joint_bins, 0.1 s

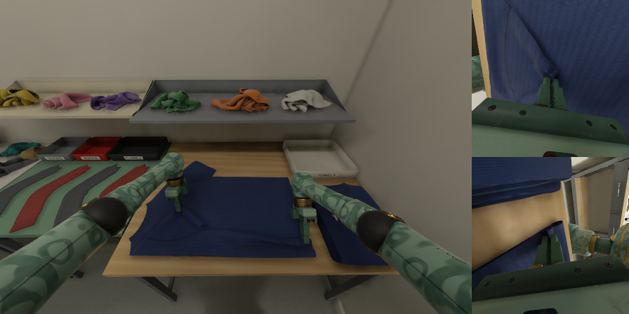R joints 55 20 -69 40 135 -147 -12, 385 -262 22, -75 -1 -66, -66 1 75, 4. L joints 60 14 -52 35 94 -119 -35, 512 244 31, -35 -1 -94, 94 1 -35, 4. Torso joints 394. Base. Head 0 40. Camera 133 0 640, 76 0 -64, 0 -100 0

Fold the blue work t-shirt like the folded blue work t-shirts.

127 132 129 136 126 131 130 70 128 129 128 130 127 129 128 70 128 128 128 128 128 128
